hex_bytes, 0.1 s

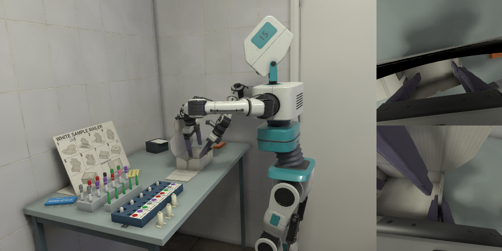R 54 525 1733, -55 80 25, 41 0 91, 8. L 13 464 1649, 12 96 26, 44 -28 85, 123. Base. Camera 559, -1 19 98, 100 6 0

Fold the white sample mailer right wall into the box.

800800800800800800F7080581C86C7E88057DB0B1800800800
